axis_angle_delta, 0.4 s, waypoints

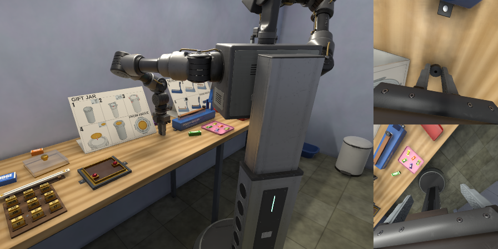R 354 -156 478, 0 0 -100, 0 -100 0, 110. L 399 394 23, 0 0 -100, -83 -56 0, 26. Base. Camera -757 459 563, 91 -17 -39, -18 -98 1

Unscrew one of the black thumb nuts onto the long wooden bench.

right position: 0.0 -0.1 0.0
left position: 0.0 -0.1 -0.9; rotation: -0.05 0.29 -0.96 0.6; gripper: 0.0
base: 0.0 0.0 -0.1
